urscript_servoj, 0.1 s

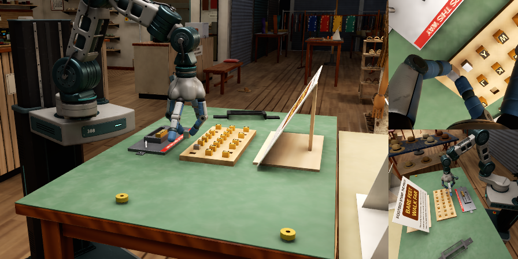R joints 26 -52 15 110 -3 55 3, 527 94 78, -1 3 -100, 91 42 0, 15, tips 0 -17 157, 118 0 143, 0 17 157, -118 0 143. Torso joints 577. Base. Camera 1358 -717 400, -68 69 -27, 71 70 0
servoj([0.4489, -0.9004, 0.2592, 1.9173, -0.0495, 0.9623, 0.0546])
rq_move(231)
set_thumb([0.000, -0.017, 0.157])
set_index([0.118, 0.000, 0.143])
set_middle([0.000, 0.017, 0.157])
set_ring([-0.118, 0.000, 0.143])
set_torso([0.577])
set_base([0.000, 0.000, 0.0000])

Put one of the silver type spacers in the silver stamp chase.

servoj([0.4363, -0.9934, 0.1382, 2.0710, -0.0500, 0.9288, 0.1523])
rq_move(237)
set_thumb([0.000, -0.016, 0.156])
set_index([0.116, 0.000, 0.145])
set_middle([0.000, 0.014, 0.156])
set_ring([-0.116, 0.000, 0.145])
set_base([0.000, 0.000, 0.0002])
